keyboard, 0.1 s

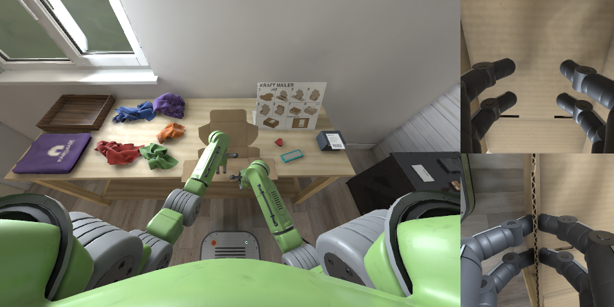R 69 770 308, -14 96 25, -2 -26 97, 0, tips 18 -6 143, 18 6 143, -18 6 143, -18 -6 143. L -50 792 401, -1 100 0, 3 0 -100, 41, tips 18 28 147, 18 -28 147, -18 -29 147, -18 28 147. Base. Head 0 58. Camera 1628, 0 85 53, 100 0 0

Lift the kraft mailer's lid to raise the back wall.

R> thumb 0 -2 2 index 0 4 4 middle 0 3 4 ring 0 -3 4 L> f5 x1
